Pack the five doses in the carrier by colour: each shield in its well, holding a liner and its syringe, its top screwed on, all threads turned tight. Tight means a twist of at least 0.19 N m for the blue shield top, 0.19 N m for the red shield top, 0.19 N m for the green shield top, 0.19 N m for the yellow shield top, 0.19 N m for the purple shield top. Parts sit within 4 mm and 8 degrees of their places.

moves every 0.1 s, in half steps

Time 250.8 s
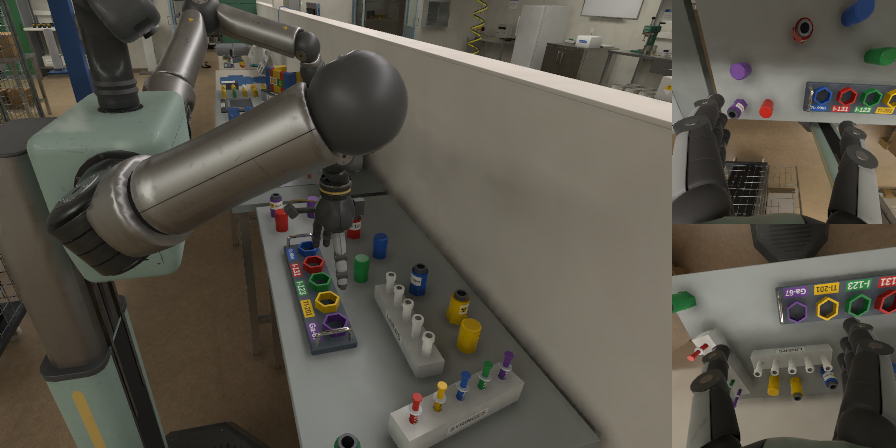C529 R504617422500600500478500597126t500425645i523574647m500574647r477574647e507523352 L486606549499600499523499403126t500576645i523426647m500426647r477426647e413512546

R498498498 L498498496
R498492498 L498492496
R498480496e500482500 L498478498e506482499
R498468496e502468500 L498466498e506466499
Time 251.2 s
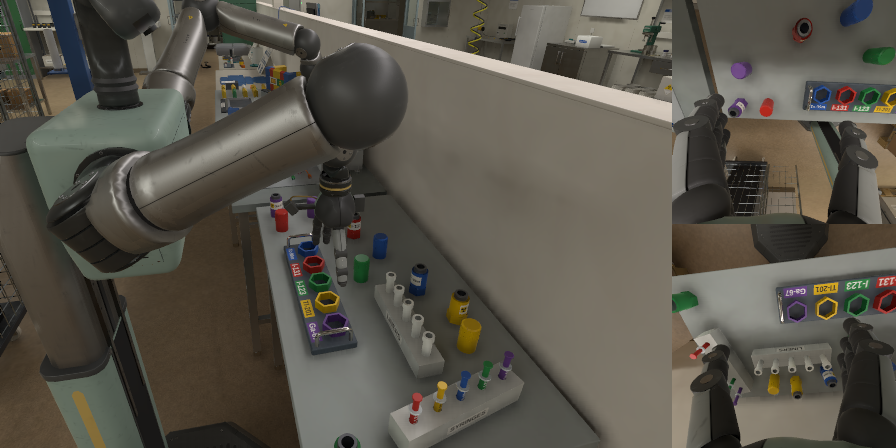C529 R504614422500600500478500597126t500425645i523574647m500574647r477574647e507521352 L486603549499600499523499403126t500576645i523426647m500426647r477426647e413511546

R498464498e502464502 L498462496e506462501
R498476496e502478502 L498476496e506476499
hold
hold
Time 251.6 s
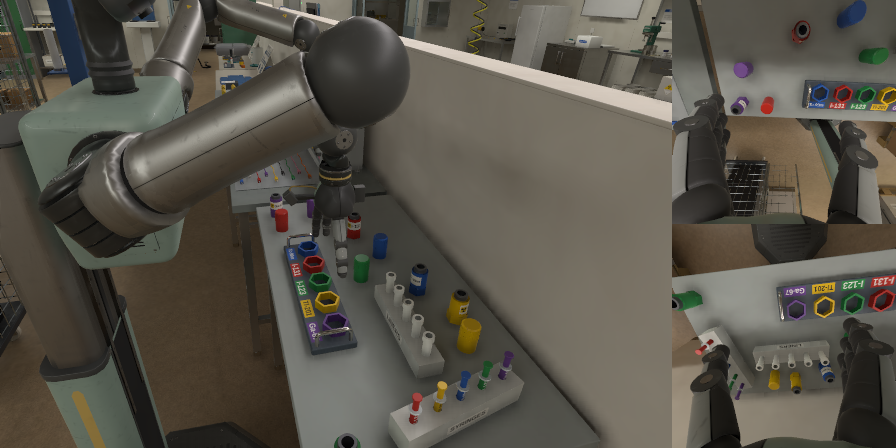C529 R504610422500600500478500597126t500425645i523574647m500574647r477574647e507516352 L486599549499600499523499403126t500576645i523426647m500426647r477426647e413505546

R500484496t500501500i500499500m500499500r500499500e490480499
R499470492t500504500i500496500m500496500r500496500e477462494
R498470476500498500500t500507500i500493500m500493500r500493500e478470476 L496496496
R500480456502496500500t500510500i500491500m500491500r500491500e484490457
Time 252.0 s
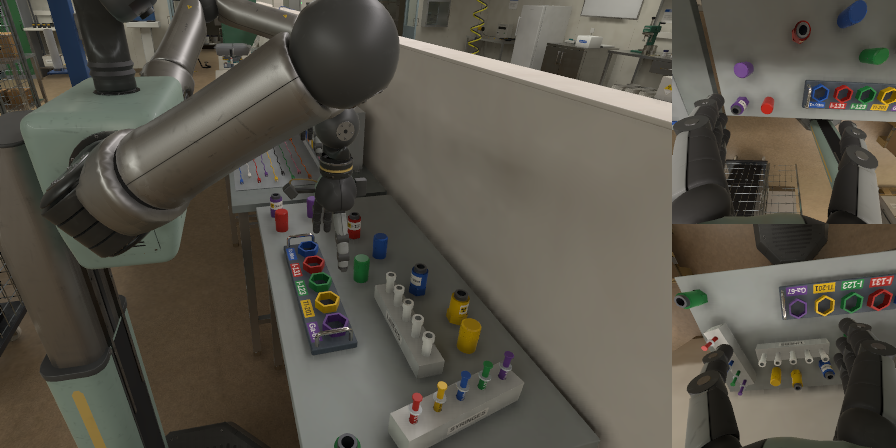C529 R504605419500600500477500597119t500430645i523568647m500568647r477568647e503511349 L486599549499600499523499403126t500576645i523426647m500426647r477426647e413505546

R507504435502494500500t500510500i500490500m500490500r500490500e491508439
R509528419502492500500t500508499i500489499m500489499r500489499e494524428
R508542409500490502500t500507499i500490499m500490499r500490499e493534420
R510544405500490502500t500506500i500490500m500490500r500490500e487538415
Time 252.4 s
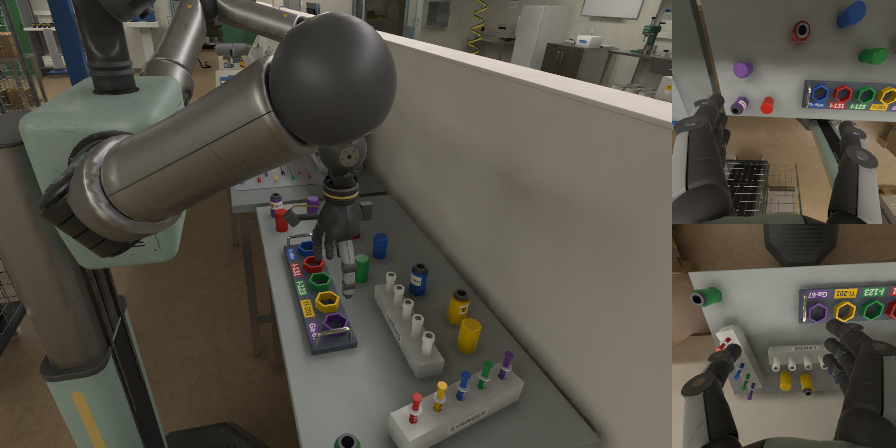C529 R506612402499600501471499596096t500440645i523554646m500554646r477554646e501515333 L486599549499600499523499403126t500576645i523426647m500426647r477426647e413505546

R510546403502490500500t500507500i500490500m500490500r500490500e481544411
R508546401502490500500t500507500i500489500m500489500r500489500e472544410
R506546401500490500500t500509500i500489500m500489500r500489500
R508546401500490500500t500509500i500495500m500495500r500495500
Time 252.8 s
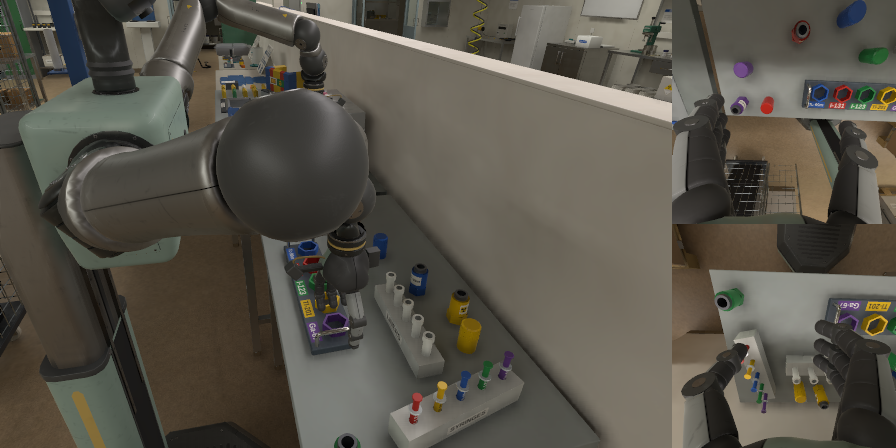C529 R508621383499600502464497593078t500447645i523543646m500543646r477543646e495525313 L486599549499600499523499403126t500576645i523426647m500426647r477426647e413505546

R510546403502490500500t500510499i500496500m500496500r500496500
R510548403502490500500t500510499
R510548403500490500500t500501500i500497500m500497500r500497500
R508548407500490500500t500512499i500492499m500492499r500492499
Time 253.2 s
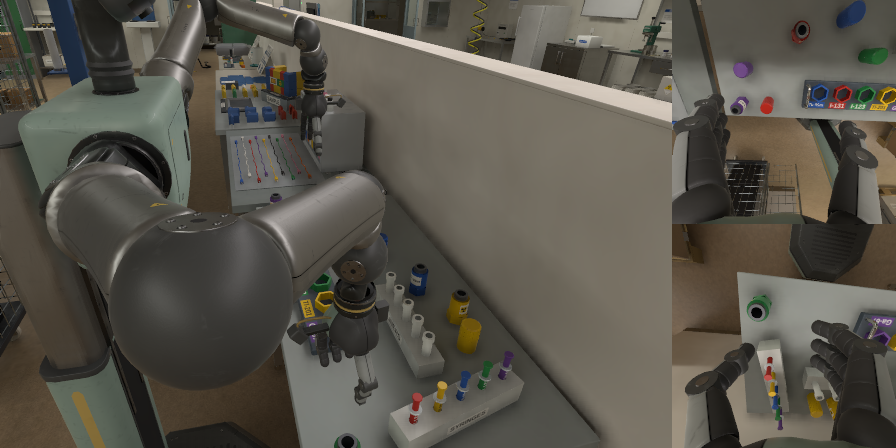C529 R510633360498600504456495590065t500456645i523539646m500539646r477539646e484538296 L486599549499600499523499403126t500576645i523426647m500426647r477426647e413505546

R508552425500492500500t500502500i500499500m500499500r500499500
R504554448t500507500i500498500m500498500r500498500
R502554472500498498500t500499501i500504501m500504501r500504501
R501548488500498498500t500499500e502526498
